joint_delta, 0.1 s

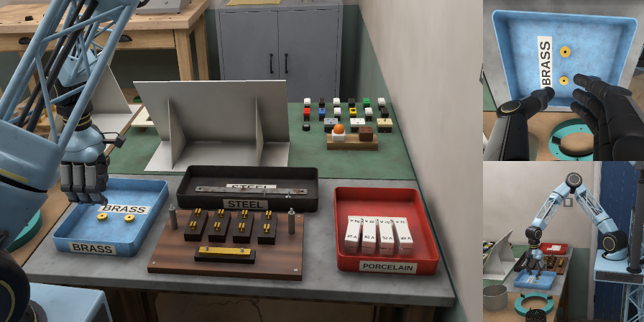R joints 34 42 60 123 -53 47 -121, 579 126 74, 1 0 -100, -100 -2 -1, 33, tips 0 -29 176, 30 26 178, 0 28 178, -30 26 178. Torso joints 469. Camera -278 -450 686, 84 20 -50, 20 -98 -6

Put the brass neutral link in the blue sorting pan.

R512495517496515515488500t500500500i500501500m500500500r500501500
